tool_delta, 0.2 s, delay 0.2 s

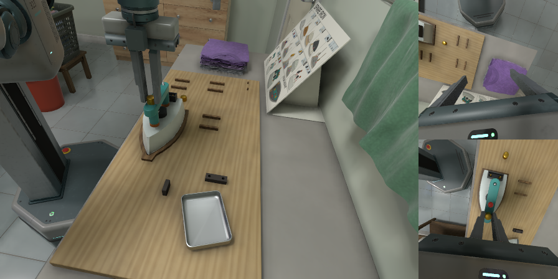R -115 292 450, 0 100 0, 99 0 -10, 20. L 17 185 908, 0 100 0, -28 0 96, 128. Base. Camera 448, 4 68 73, 100 -6 0

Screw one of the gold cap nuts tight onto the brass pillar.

R500500500500500500510 L500500500500500500500 B500500500
